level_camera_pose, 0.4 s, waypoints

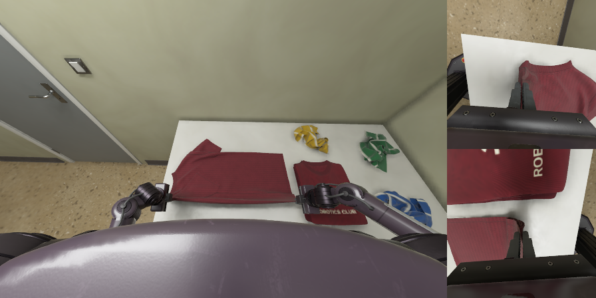R 357 735 174, 0 99 16, -1 16 -99, 5. L -267 737 184, 1 99 17, 1 -17 99, 3. Base. Head 0 57. Camera 1635, 0 84 54, 100 0 0
R589684294500599516499516401005 L433684296501599517501483599003 B500500500 E500500

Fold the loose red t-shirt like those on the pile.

R589692284499600509499509400007 L433692287500600510501490600000
